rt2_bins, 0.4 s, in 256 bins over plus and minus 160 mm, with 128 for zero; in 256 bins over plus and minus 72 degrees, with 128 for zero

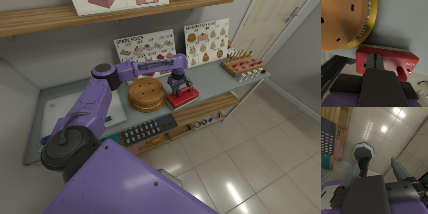R 341 -319 375, 0 0 -100, 0 -100 0, 94. L 585 214 80, 0 0 -100, 86 -52 0, 7. Base. Head 31 55. Camera 112 37 624, 49 29 -82, 52 -86 0

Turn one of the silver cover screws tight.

0 128 128 128 128 128 128 0 128 128 128 128 128 49 255 128 128 128 128 128
